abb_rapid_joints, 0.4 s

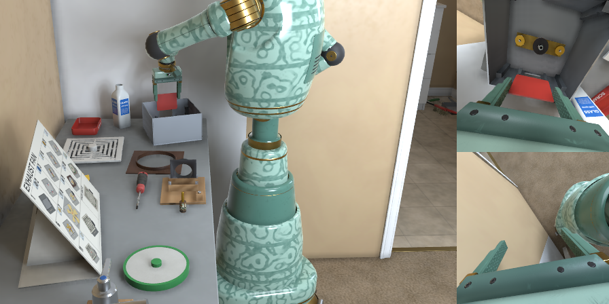R joints -49 1 -2 123 133 108 151, 12 -276 799, -29 -20 -94, -1 98 -21, 110. L joints 68 0 -95 71 89 -83 49, 433 -75 918, 8 -12 -99, 78 62 -1, 83. Torso joints 449. Base. Camera -426 1743 1579, 28 -87 -41, -95 -32 2
T_ROB_R: MoveAbsJ [-49.2,1.0,-2.2,123.1,133.5,107.8,151.4], vmax, fine, tool0;
T_ROB_R: g_MoveTo 110.0;
T_ROB_L: MoveAbsJ [67.9,-0.2,-95.2,71.5,88.7,-83.4,48.6], vmax, fine, tool0;
T_ROB_L: g_MoveTo 83.1;
Set_torso [449.0];
Set_base [0.0,0.0,0.0];

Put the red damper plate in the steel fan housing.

T_ROB_L: MoveAbsJ [66.6,-0.6,-95.4,69.7,87.1,-81.8,47.0], vmax, fine, tool0;
T_ROB_L: g_MoveTo 79.1;
